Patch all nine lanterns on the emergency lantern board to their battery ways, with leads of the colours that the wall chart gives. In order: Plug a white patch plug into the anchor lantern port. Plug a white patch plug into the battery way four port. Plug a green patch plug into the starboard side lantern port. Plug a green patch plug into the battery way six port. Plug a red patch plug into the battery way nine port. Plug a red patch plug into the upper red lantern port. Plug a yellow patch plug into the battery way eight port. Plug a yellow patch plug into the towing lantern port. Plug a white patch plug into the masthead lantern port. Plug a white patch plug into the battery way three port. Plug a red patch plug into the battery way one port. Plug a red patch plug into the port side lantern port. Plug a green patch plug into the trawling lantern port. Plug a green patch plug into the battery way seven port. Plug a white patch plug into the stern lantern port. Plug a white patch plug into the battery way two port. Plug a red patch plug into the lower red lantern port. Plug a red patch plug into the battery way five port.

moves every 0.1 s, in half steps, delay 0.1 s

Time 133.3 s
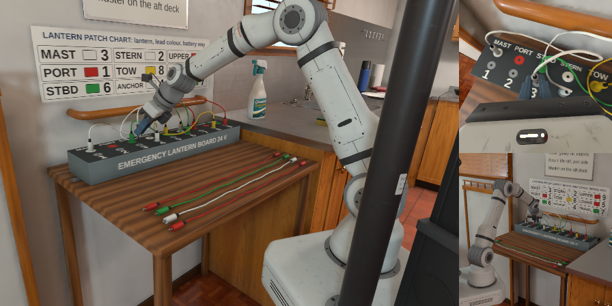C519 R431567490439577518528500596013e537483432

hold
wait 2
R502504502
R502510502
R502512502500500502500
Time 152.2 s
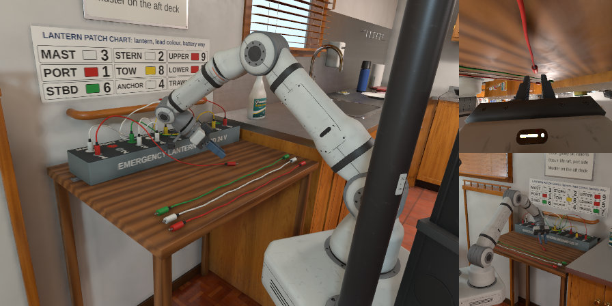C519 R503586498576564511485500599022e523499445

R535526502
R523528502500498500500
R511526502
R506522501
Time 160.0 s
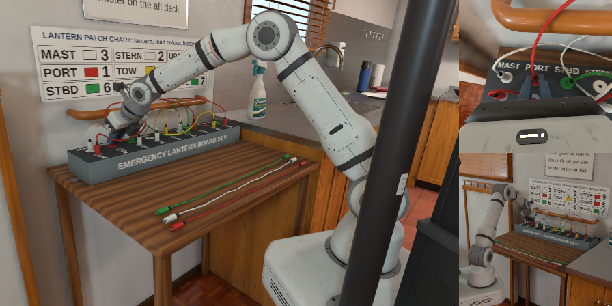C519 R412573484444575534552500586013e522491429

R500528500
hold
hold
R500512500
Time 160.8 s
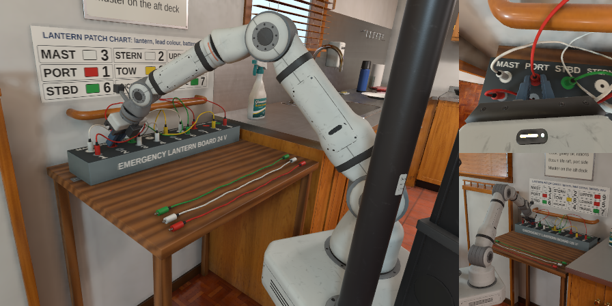C519 R412575484444576533552500586023e522492429

R502494498
R515478491
R528456483500500498500
R542434475502494489500
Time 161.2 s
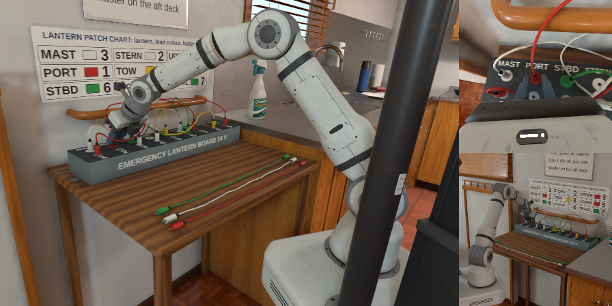C519 R415570483445576533552500586023e526489428

R550422470505486479500
R558416468503482471500
R562416472505480467500
R574426480505478467500
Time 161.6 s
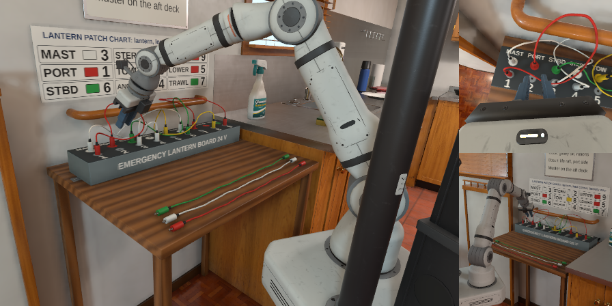C519 R427553477456584530540489591023e535481423

R586440492504478465500
R599460510504478465500
R603480524504478465500
R606494531504478465500
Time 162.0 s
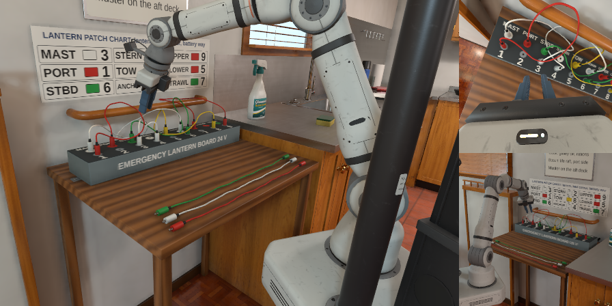C519 R446544478472592528521478595023e545476421

R607500533504480465500
R607506535507480466500
R607512537507478466500
R607518535504478465500
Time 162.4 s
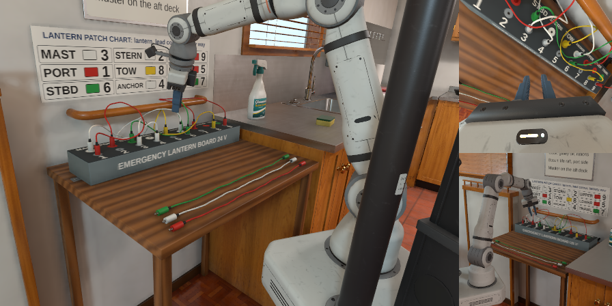C519 R466545484488595528503472596023e551474420

R605522535504478465500
R603526536506478465500
R603528536506480465500
R603532534506480465500
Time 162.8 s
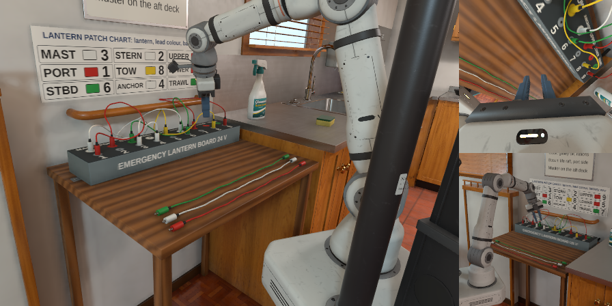C519 R487549491507595532481470593023e557472420

R603532536504478465500
R603530534504478465500
R603530534507478466500
R603530536507478466500
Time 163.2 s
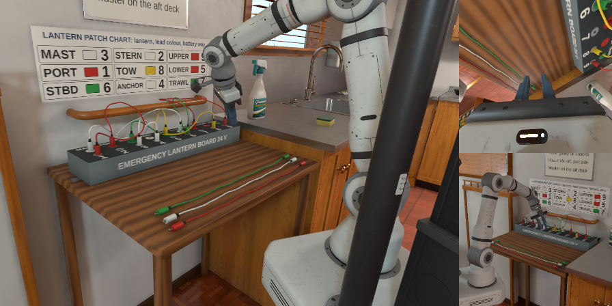C519 R509556498524590537460474588023e561471420

R603530536506478465500
R601532536506478465500
R601532534507480466500
R601536534507480466500
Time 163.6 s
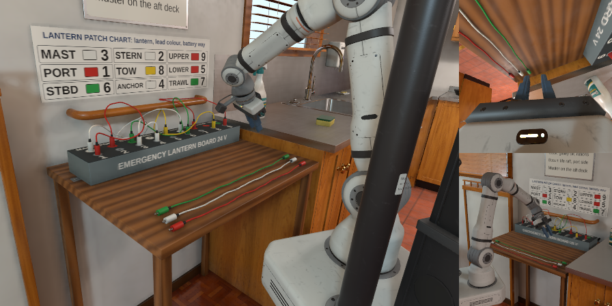C519 R530562505538580546441483579023e564470420

R595546533504478465500
R578562532505478467500
R559576529505480469500
R538576522505486479500
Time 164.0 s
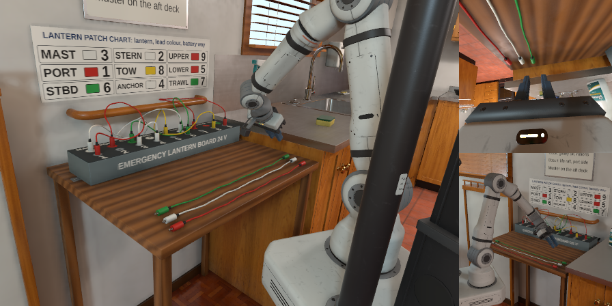C519 R549575513549567556426497567023e563472427

R523568516
R511540508
hold
hold
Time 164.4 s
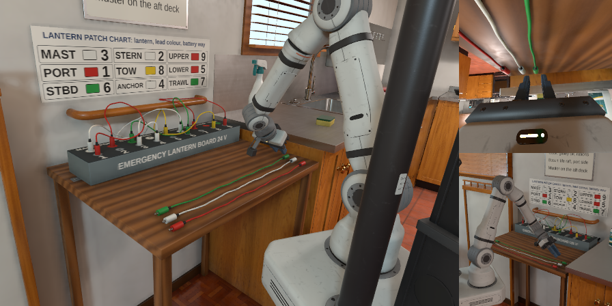C519 R552584515550564558424500565023e559475434

hold
R512504514
R525508530
R532514537498498500500
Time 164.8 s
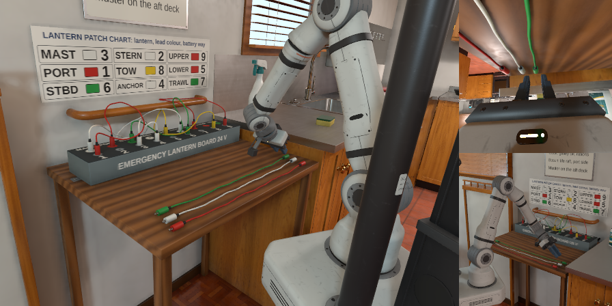C519 R555585518550564558424500566023e559475435

R530520534
R520526525
R513530518
R508526511
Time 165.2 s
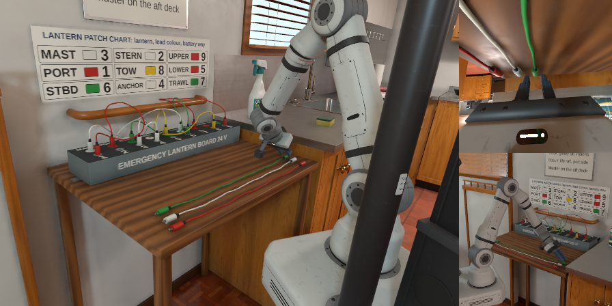C519 R559590523549565558424500565023e560477440

R505520505
hold
hold
R500502500
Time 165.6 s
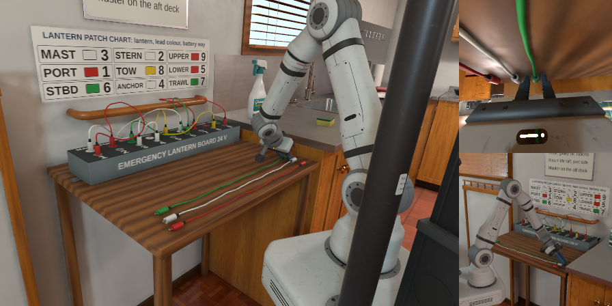C519 R560593524549565558424500565023e558479444

R500502500500500498484
hold
hold
hold
hold
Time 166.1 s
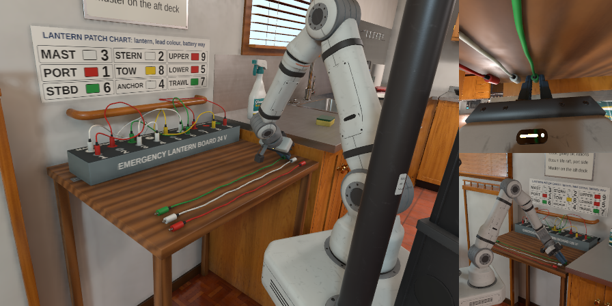C519 R560593525550564558424500565014e558479444

hold
hold
hold
R500480498500500502500
R498456500501504504500
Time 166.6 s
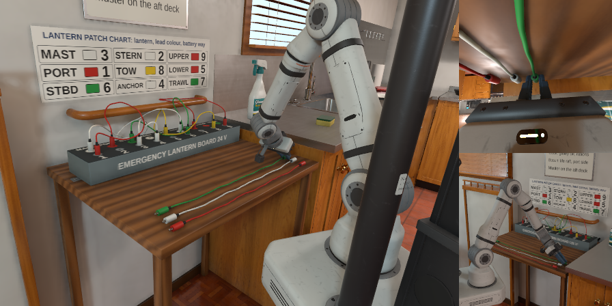C519 R560592524550564558424500565013e559479443

R494440503504512512500
R491442506507520519500
R487444506510524523500
R483444509512526524500
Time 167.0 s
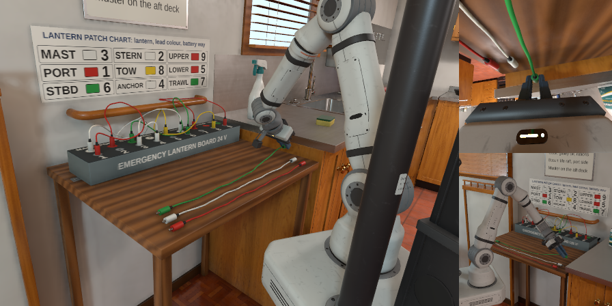C519 R558580525549567555433488573013e563474436

R476444514512528524500
R472448517510528525500
R468452517510526527500
R466454518512526526500
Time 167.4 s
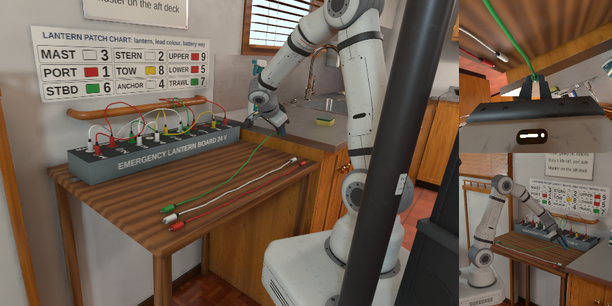C519 R554570528547571552450473582013e564473433

R465454520512526524500
R463456520510526525500
R463456520510526527500
R463456520510526527500
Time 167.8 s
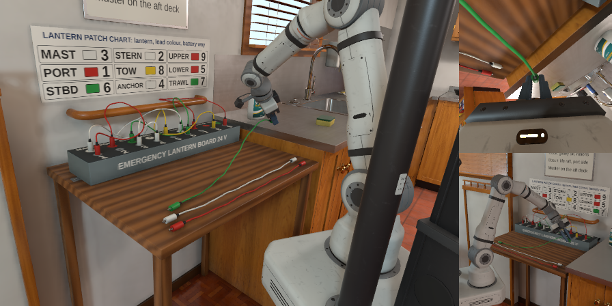C519 R545559533542576549476457587013e564473432

R465456520512528524500
R463456522512528524500
R463456520510526527500
R463456520510526527500
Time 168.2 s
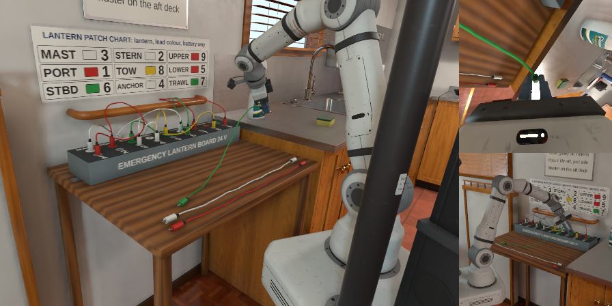C519 R538551537538579548499449586013e563474434

R463458520512526524500
R459460523512526524500
R458462525512526526500
R458466525510526527500
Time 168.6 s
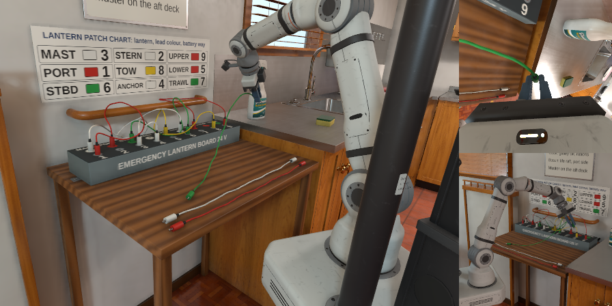C519 R530542541532582547525444579013e561475436

R454472526510526527500
R452476526512526524500
R450484528512528524500
R446488529512526526500
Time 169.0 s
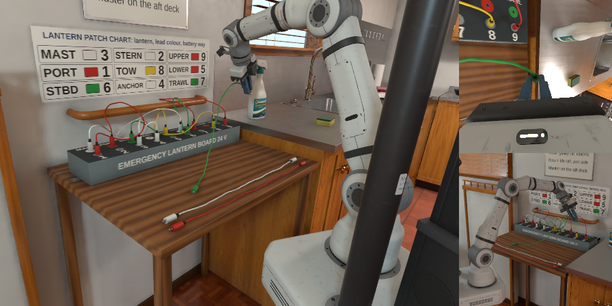C519 R520536546526583548550445567013e557478440

R446494531510526527500
R448496529510526527500
R446500531512526526500
R446500529512526524500
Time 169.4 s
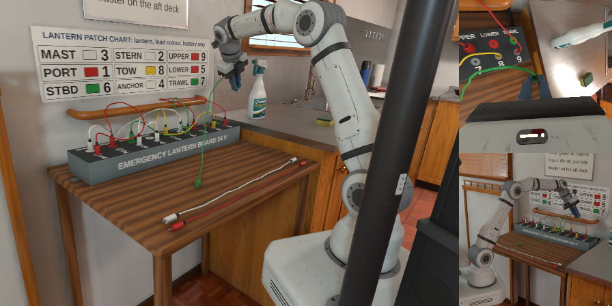C519 R507535554519584551574454549013e550484448

R446500529512526524500
R446502529512526526500
R446504529512526526500
R448506529510526527500
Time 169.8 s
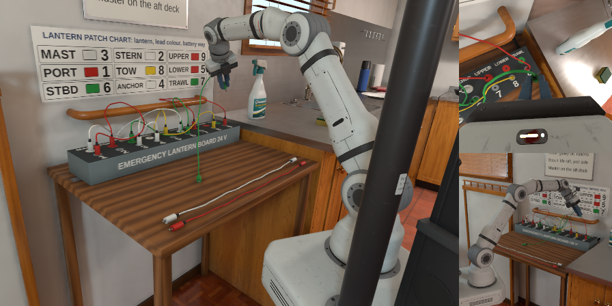C519 R496536560514583555589465529013e544490454

R450514528510526527500
R454524526512526526500
R463538520512526524500
R476550514512526524500
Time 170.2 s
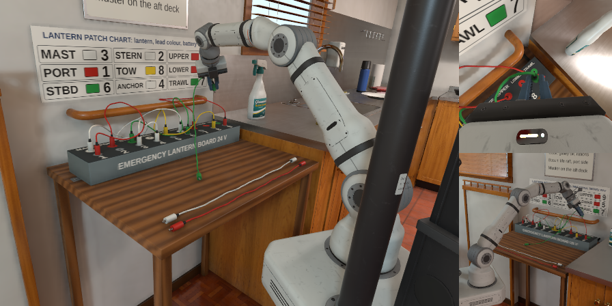C519 R486541565510580559598482509013e538497458

R487556508512526526500
R492560503510526525500
R496572501507518517500
R498584500504510510500
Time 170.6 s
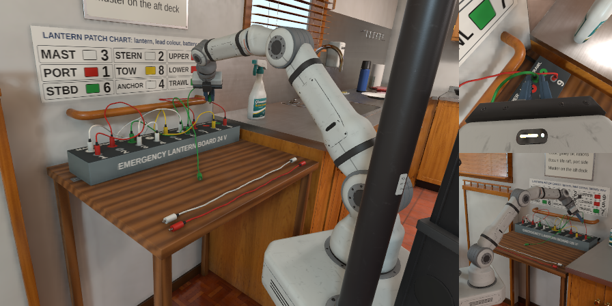C519 R484554567508577563600498491013e538497458

R500578500
R500560500
R502532500
hold
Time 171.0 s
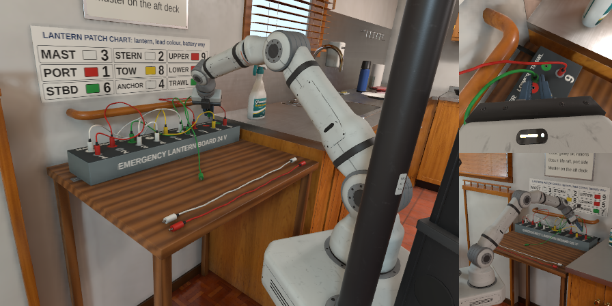C519 R484567567507577563599499489013e537499459

hold
hold
R500500500
R502504502
R505506503502500502500
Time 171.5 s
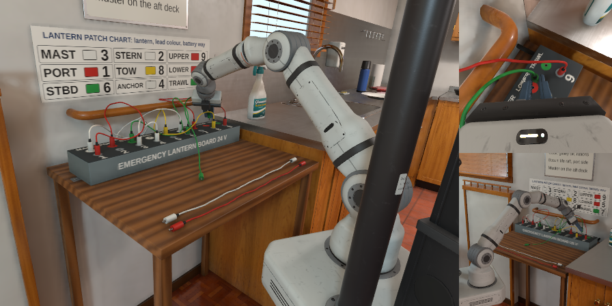C519 R484567567507577563599500489013e537499459

R505508505
R505508505
R505508507
R507504507
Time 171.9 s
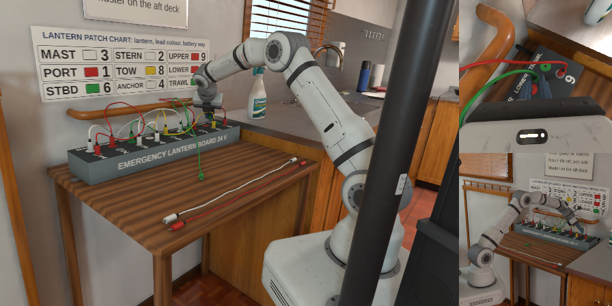C519 R485569568507577564599500489013e537499460

R508502509
R508500509
R508502509
R507500507
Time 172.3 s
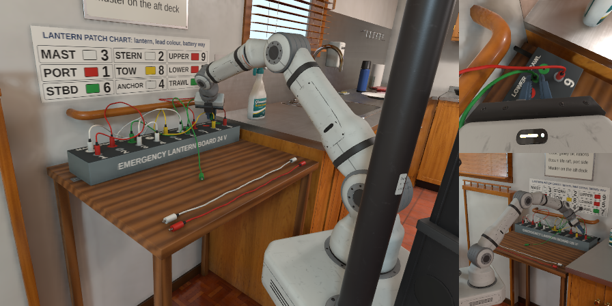C519 R487570570507577564599500489013e537500461

R507500507
R510500509
R510502509
R508500509
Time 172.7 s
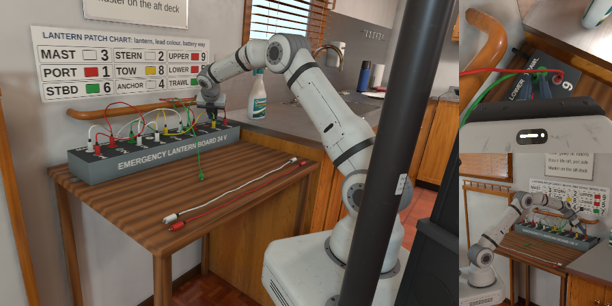C519 R489570572507577564599500489013e538500462

R508500509
R508500509
R508500509
R508500509
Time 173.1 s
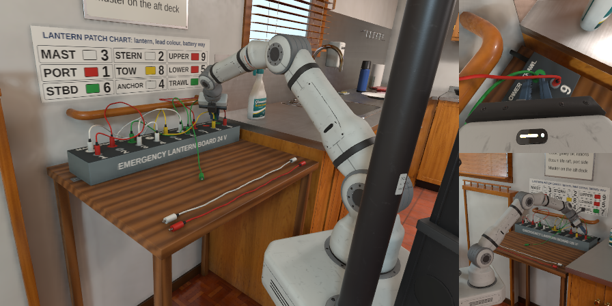C519 R490570573507577564599500489013e539501463

R508500509
R508500509
R508500509
R510500509
